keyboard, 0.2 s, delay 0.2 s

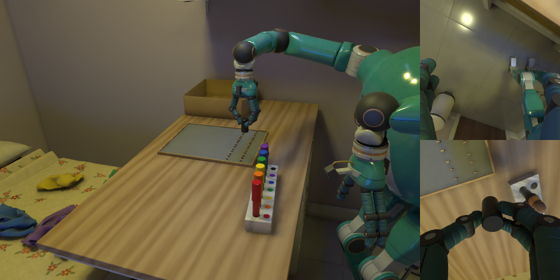R 100 441 1047, -1 99 -10, 83 -5 -55, 15, tips 0 -16 144, 12 16 146, -12 15 146. L 290 456 544, 0 100 0, -8 0 100, 126, tips 0 75 145, 12 -74 147, -12 -74 147. Camera 1411, -2 44 90, 100 4 0

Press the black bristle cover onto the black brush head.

R> d24 r2 s26 q4 x15
